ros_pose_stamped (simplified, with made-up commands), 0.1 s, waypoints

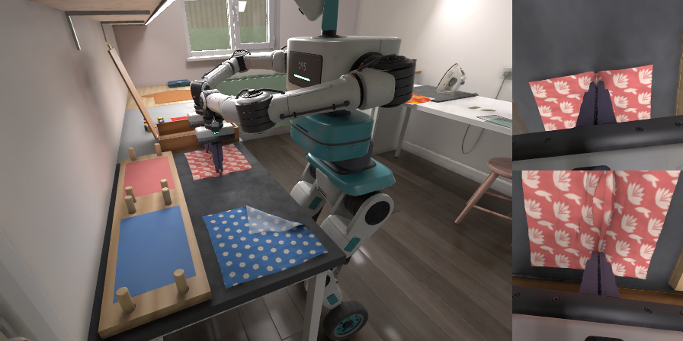R 416 -325 15, 0 0 -100, 100 5 0, 2. L 406 -132 15, 0 0 -100, 100 6 0, 2. Base. Camera 523 722 475, -26 -84 -49, -95 31 -3
right_pose: {position: {x: 0.4164, y: -0.3249, z: 0.0155}, orientation: {x: 0.689, y: 0.725, z: 0.000, w: 0.001}}
right_gripper: {position: 0.0016}
left_pose: {position: {x: 0.4062, y: -0.1324, z: 0.0153}, orientation: {x: 0.687, y: 0.726, z: 0.000, w: 0.001}}
left_gripper: {position: 0.0020}
base: {forward: 0.0000, left: 0.0000, turn_left: 0.000}

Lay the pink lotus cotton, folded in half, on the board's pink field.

right_pose: {position: {x: 0.4165, y: -0.3239, z: 0.0325}, orientation: {x: 0.684, y: 0.729, z: 0.000, w: -0.001}}
right_gripper: {position: 0.0001}
left_pose: {position: {x: 0.4061, y: -0.1324, z: 0.0323}, orientation: {x: 0.691, y: 0.723, z: 0.003, w: 0.001}}
left_gripper: {position: 0.0054}
base: {forward: 0.0001, left: 0.0000, turn_left: 0.000}
